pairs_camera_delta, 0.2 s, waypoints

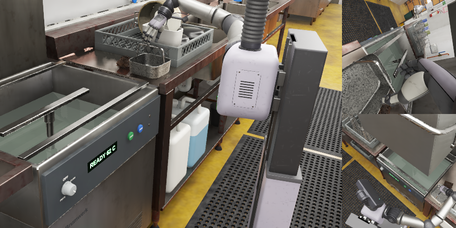R -80 -313 1689, -34 82 46, -45 29 -85, 63, tips 13 1 105, 18 77 106, 3 77 106, -11 77 102. Camera 828, 7 -90 -44

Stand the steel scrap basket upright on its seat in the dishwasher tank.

position x=-5 y=+17 z=+7 rotation rx=+0.0 ry=+0.2 rz=+0.1 grip=-22 thumb thumb_x=+0 thumb_y=+12 thumb_z=+0 index index_x=+0 index_y=-12 index_z=+0 middle middle_x=+0 middle_y=-13 middle_z=+0 ring ring_x=+0 ring_y=-13 ring_z=+0
